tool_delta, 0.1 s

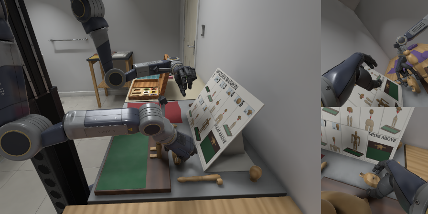R 50 433 491, -15 88 45, 98 18 -4, 58, tips 15 11 124, 24 83 125, 7 83 125, -10 40 66, -22 40 59. L 93 259 650, 16 64 -75, -13 77 63, 43, tips 15 -18 125, 24 -76 126, 6 -75 125, -10 -41 66, -22 -39 60. Base. Camera 491, -1 46 89, 100 3 0

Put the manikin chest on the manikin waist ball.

R500500500500500500490t500505500i500495500m500496500r500500500l500500500 L500500500500500500501t500500500m500500500r500500499l500500500 B500500500
